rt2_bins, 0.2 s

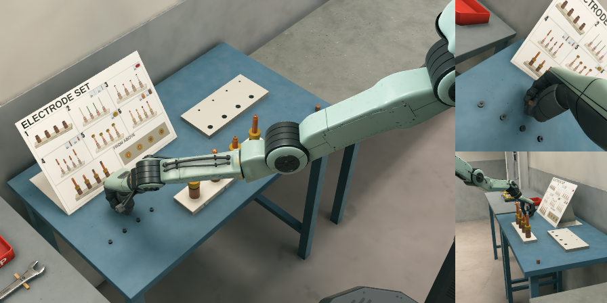R 724 408 21, 0 0 -100, 100 -7 0, 6, tips 19 44 148, 31 68 150, 8 70 150, -13 49 74. Base. Camera -164 1037 1402, 43 -52 -74, -77 -63 0

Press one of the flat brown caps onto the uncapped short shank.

0 128 126 141 128 128 128 255 128 125 129 128 129 129 128 129 128 128 129 126 128 128 128
